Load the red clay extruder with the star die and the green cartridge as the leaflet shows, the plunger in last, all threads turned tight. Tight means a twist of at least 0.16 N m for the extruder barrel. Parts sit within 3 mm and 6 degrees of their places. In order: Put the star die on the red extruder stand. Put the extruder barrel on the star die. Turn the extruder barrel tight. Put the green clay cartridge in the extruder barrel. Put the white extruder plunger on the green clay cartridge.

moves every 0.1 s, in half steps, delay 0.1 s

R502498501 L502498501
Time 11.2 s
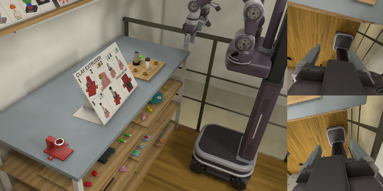C535 R597655666501600500543500590094e657564670 L571661608500600500544500590094e624563591

R502494501 L502494501
R502482501e500482500 L503482499e500482500
R503466499e498464499 L503466499e500464500
R503454499e500456500 L502454501e500456500
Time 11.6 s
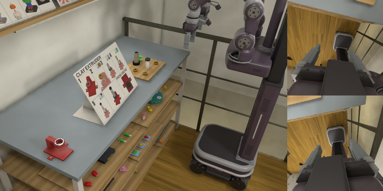C535 R597650666501600500543500590094e657560670 L571655608500600500544500590094e624559591

R502446501e504458500 L502446501e505456498
R502450501e504458500 L503448499e505458498
R503458499e500460500 L502456501e502460501
R503462499e498460499 L502462501e497460501
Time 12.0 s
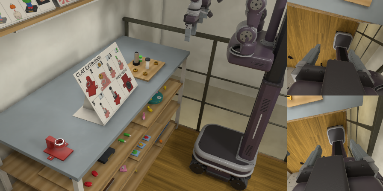C535 R597640666501600500543500590094e657550670 L571646608500600500544500590094e625550591

R502462501e500460500 L502462501e497460501
R502466501e497462501 L502466501e497462501
R502480501e496470500 L503480499e495472502
hold
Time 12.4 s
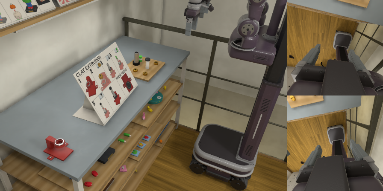C535 R597634666501600500543500590094e657542670 L571639608500600500544500590094e624542591

hold
L502498501
hold
hold
B499502498
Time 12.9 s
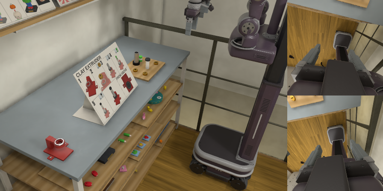C535 R597634666501600500543500590094e656542670 L571639608500600500544500590094e624542591

B498506493
B496512486
B494520478
B492527471
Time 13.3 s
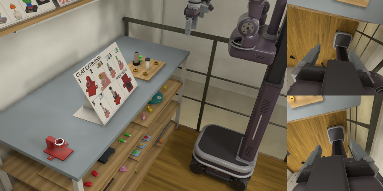C535 R598634665501600500546500589094e658542665 L570639608500600499547500588094e622542588

B490533464
R500498494 B488538457
B487544451
B486550445
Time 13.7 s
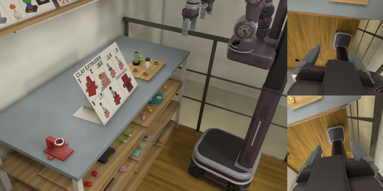C535 R601634657501600500556500583094e660542650 L566639604500600500557500582094e615542578

B485554440
B484557436
B483561433
B482564430
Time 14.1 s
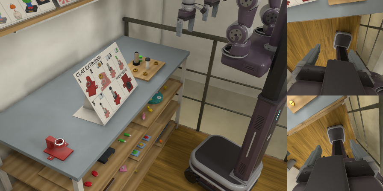C535 R603634645501600500571500570094e660542626 L559639599500600499572500570094e601542564

B482565427
B482568425
B482567426
B482569424
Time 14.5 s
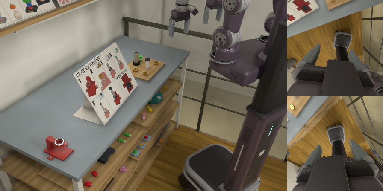C535 R603634630500600500585500552094e654542598 L549639596500600499585500552094e582542552

B482568425
B482565428
B483564429
B484561433
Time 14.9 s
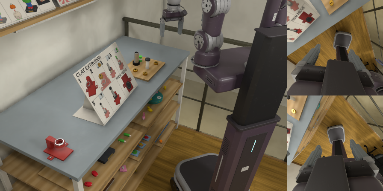C535 R599634615501600499595500532094e642542574 L539639594500600500595500531094e562542544

B484557436
B485552441
B486549446
B487544452
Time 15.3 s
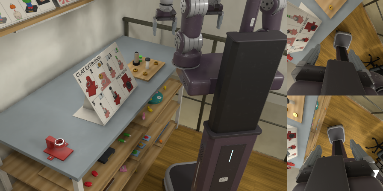C535 R593634604500600499599500513094e628542556 L530639595500600499599500512094e544542542

B489538458
B490532464
B492525471
B494520478
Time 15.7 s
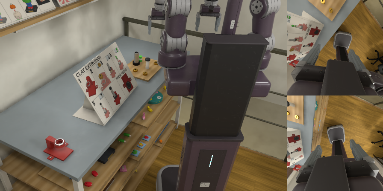C535 R588634598500600499600500500094e618542546 L525639597500600499600500500094e533542542

B496513486
B498506493
hold
hold
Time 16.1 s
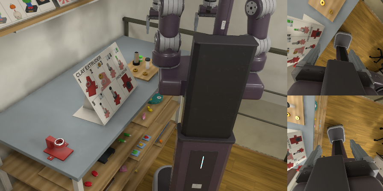C535 R587634596500600499600500496094e615542544 L523639598500600499600500496094e530542542

hold
hold
hold
L492518510500504500500
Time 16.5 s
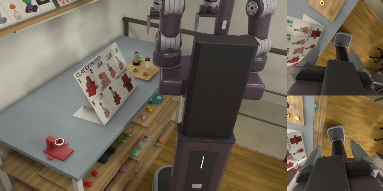C535 R587634597500600499600500496094e615542544 L524639598500600499600500496094e530542542

L485540522500506500494
L476560538500510500500
L470574546502512501497
L467582549502512501500
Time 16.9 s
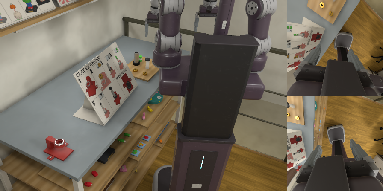C535 R587634596500600499600500496094e615542544 L519650604500600499599500490085e526547557

L467584549502514501496
L467582549504514502500
L468580547504514502496
L468582547504514502500
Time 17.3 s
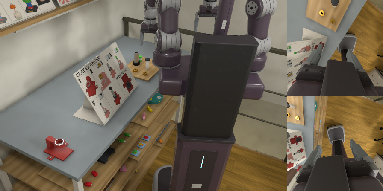C535 R587634597500600499600500496094e615542544 L512669615500600498598499479077e520560575

L467582549504514502497
L467582549504514502500
L467580549504514502496
L467582549502512501500
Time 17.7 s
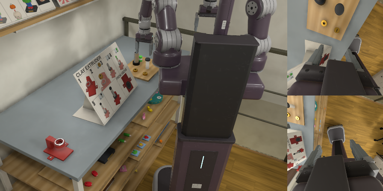C535 R587634597500600499600500496094e615542544 L504687626500600499595499469070e514576589

L467582549502512501496
L468582547504514502500
L468578547504514502500
L475562539504510502500
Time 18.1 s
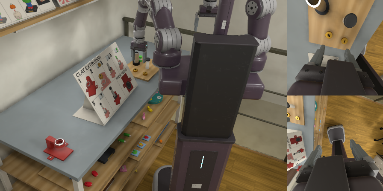C535 R587634597500600499600500496094e615542544 L497706637501600498591499459066e509597598

L484542528504508502500
L492522514
L498506506
hold
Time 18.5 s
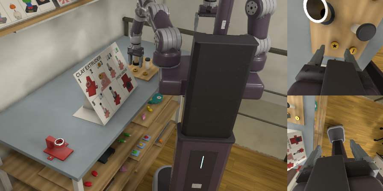C535 R587634597500600499600500496094e615542544 L493715642500600499589499455066e507605600

L500498500
hold
hold
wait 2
L503496497
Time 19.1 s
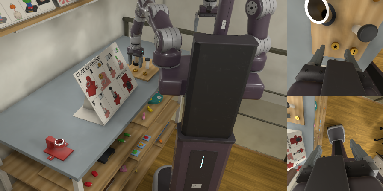C535 R587634597500600499600500496094e615542544 L493715643500600500589500455066e507605600

L504494495
hold
hold
hold
L503508499500500500495
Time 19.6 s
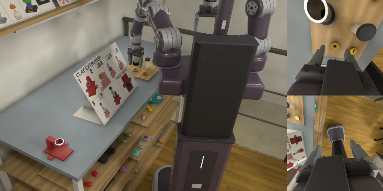C535 R587634597500600499600500496094e615542544 L493714642500600500589500455066e507604600

L502520501500500500490
L502530501
L503534499
L501526498502502501500
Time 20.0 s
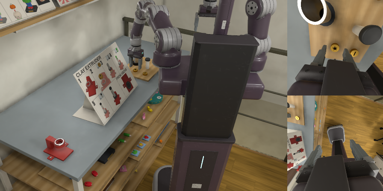C535 R587634597500600499600500496094e615542544 L493720643500600499589499455056e507610601

L501514498
L501504498
L503500499500500500497
L503498499500500500497
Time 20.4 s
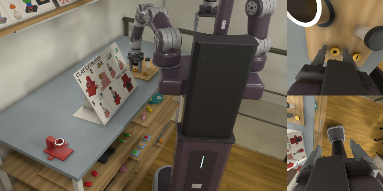C535 R587634597500600499600500496094e615542544 L493723643500600500589500454054e507612601

hold
L501498498500500500472
hold
hold
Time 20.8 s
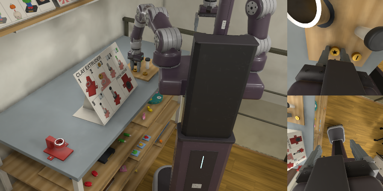C535 R587634597500600499600500496094e615542544 L493723643500600500589500454031e507613601

hold
L502494496
L502478496
L502456494
L502428484
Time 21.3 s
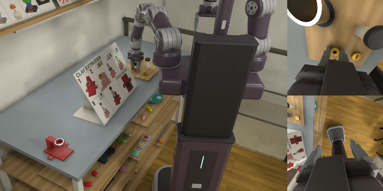C535 R587634597500600499600500496094e615542544 L493720643500600500589500454031e507608600

L504410469500498500500
L506408453
L509416437497496501500
L507424425497494501500
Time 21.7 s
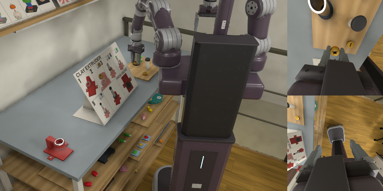C535 R587634597500600499600500496094e615542544 L494702635500600501589501455031e508587593

L507430421498494499500
L502436416498492499500
L494440411496490498500
L484448407496484498500
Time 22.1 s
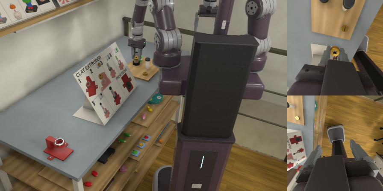C535 R587634597500600499600500496094e615542544 L495688617500600501592501461031e509570580

L476454406498478499500
L468464405498474499500
L460472408497470501500
L454478412497466501500
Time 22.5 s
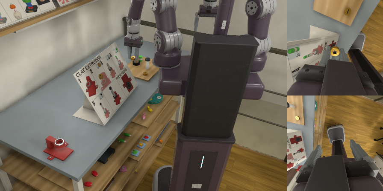C535 R587634597500600499600500496094e615542544 L489679597500600501597500477031e506560566

L453482414497464501500
L454484418497464501500
L455486421497464501500
L456486423497464501500
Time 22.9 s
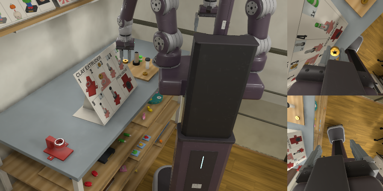C535 R587634597500600499600500496094e615542544 L479675579501600501600499504031e501556555

L458486424499464502500
L457486426499464502500
L457486426497464501500
L459484427497464501500
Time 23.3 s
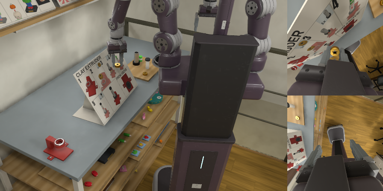C535 R587634597500600499600500496094e615542544 L469673562500600501595499532031e497554545

L457484426497464501500
L456486423497464501500
L457486422497464501500
L456484419497464501500
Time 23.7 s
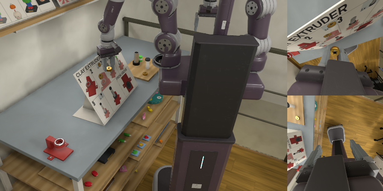C535 R587634596500600499600500496094e615542544 L460670546500600501583499556031e494553535

L454484418497464501500
L451484415497464501500
L448484411499464502500
L449490408499466502500
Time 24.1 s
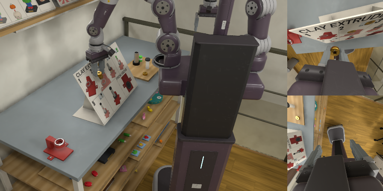C535 R587634596500600499600500496094e615542544 L449667528500600501564499577031e490554526

L448494405497468501500
L449502408497470501500
L449512408497470501500
L451522408497474501500
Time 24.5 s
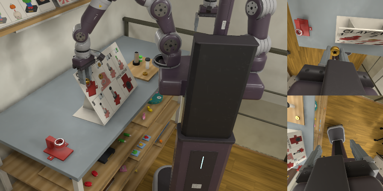C535 R587634596500600499600500496094e615542544 L438667508500600501544499590031e483560516

L452530411497476501500
L455540414499478502500
L461550417499482502500
L462558419497484501500
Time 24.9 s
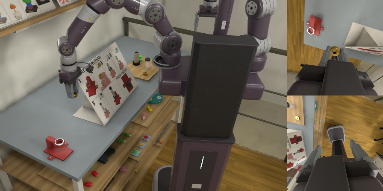C535 R587634596500600499600500496094e615542544 L428675489501600501528499596031e474572504

L464564425497484501500
L467566428497486503500
L468568431498486504500
L468568431498486504500
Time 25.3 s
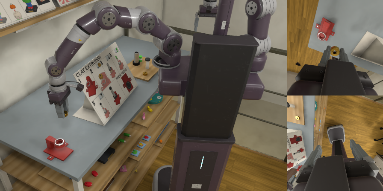C535 R587634596500600499600500496094e615542544 L420689472501600501517499599031e466590494

L471564434497488501500
L479550452497492501500
L488534471
L495516487499498502500
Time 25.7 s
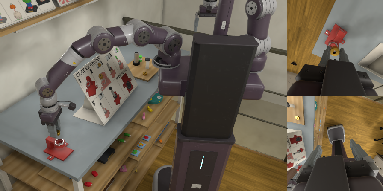C535 R587634596500600499600500496094e615542544 L414702460501600500509499600031e464607488

L500504496499498502500
hold
hold
hold
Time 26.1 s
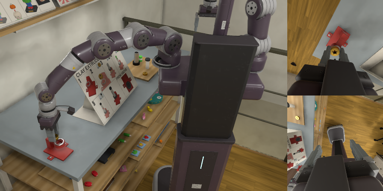C535 R587634596500600499600500496094e615542544 L413704459500600500508500600031e464609488

hold
hold
L502498505
hold
L501496503
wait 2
